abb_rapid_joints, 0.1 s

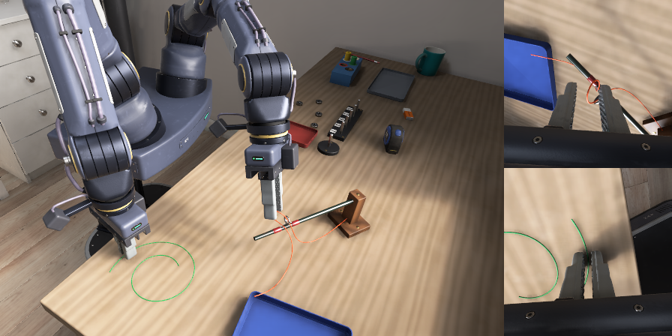R joints 31 12 -25 125 -14 28 -108, 229 -452 772, 0 0 -100, -91 41 0, 8. L joints -53 79 3 36 -16 59 54, 476 -358 875, 23 -31 -92, 11 95 -29, 24. Torso joints 420. Camera 531 -775 1300, -18 76 -63, 96 28 6
T_ROB_R: MoveAbsJ [30.9,11.5,-24.7,125.1,-14.4,28.5,-108.3], vmax, fine, tool0;
T_ROB_R: g_MoveTo 7.6;
T_ROB_L: MoveAbsJ [-53.0,78.6,2.6,36.2,-16.2,59.2,54.1], vmax, fine, tool0;
T_ROB_L: g_MoveTo 24.5;
Set_torso [419.8];

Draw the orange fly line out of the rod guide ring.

T_ROB_R: MoveAbsJ [30.9,11.7,-24.6,125.0,-14.3,28.4,-108.4], vmax, fine, tool0;
T_ROB_R: g_MoveTo 0.0;
T_ROB_L: MoveAbsJ [-53.1,78.7,2.6,36.0,-16.2,59.3,54.1], vmax, fine, tool0;
T_ROB_L: g_MoveTo 0.5;
